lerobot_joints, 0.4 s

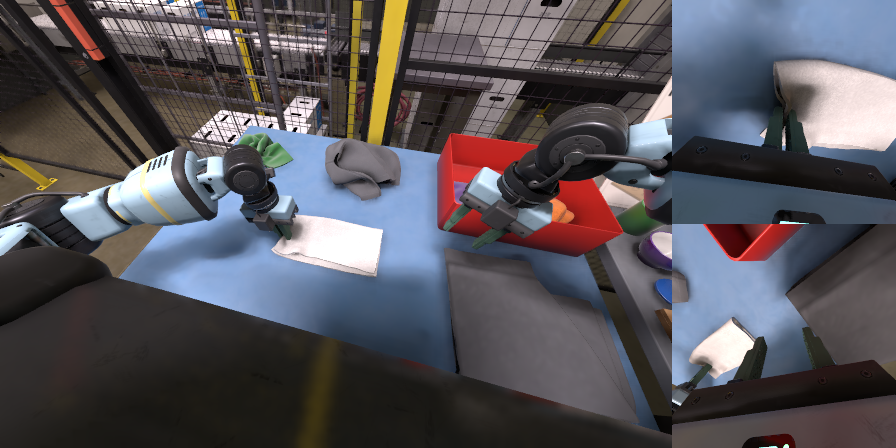R joints 137 42 -114 110 -74 66 -96, 476 -163 137, 0 18 -98, -37 -92 -16, 51. L joints 80 51 -64 113 74 -86 58, 453 221 19, 1 -18 -98, 5 -98 18, 6. Torso joints 405. Base. Head 14 54. Camera 184 18 500, 56 14 -81, 25 -97 0
{"right_j1.pos": 136.7, "right_j2.pos": 42.0, "right_j3.pos": -114.2, "right_j4.pos": 110.2, "right_j5.pos": -74.5, "right_j6.pos": 66.3, "right_j7.pos": -96.5, "right_grip.pos": 46, "left_j1.pos": 80.1, "left_j2.pos": 51.5, "left_j3.pos": -64.2, "left_j4.pos": 113.0, "left_j5.pos": 73.6, "left_j6.pos": -85.7, "left_j7.pos": 58.1, "left_grip.pos": 6, "t1.pos": 404.7, "forward.pos": 0.0, "left.pos": 0.0, "turn_left.pos": 0.0, "pan.pos": 14.4, "tilt.pos": 54.5}

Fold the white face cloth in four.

{"right_j1.pos": 136.7, "right_j2.pos": 42.0, "right_j3.pos": -114.2, "right_j4.pos": 110.2, "right_j5.pos": -74.5, "right_j6.pos": 66.3, "right_j7.pos": -96.5, "right_grip.pos": 46, "left_j1.pos": 82.2, "left_j2.pos": 49.9, "left_j3.pos": -63.8, "left_j4.pos": 113.8, "left_j5.pos": 74.4, "left_j6.pos": -89.2, "left_j7.pos": 60.5, "left_grip.pos": 4, "t1.pos": 404.7, "forward.pos": 0.0, "left.pos": 0.1, "turn_left.pos": 0.0, "pan.pos": 14.4, "tilt.pos": 54.5}
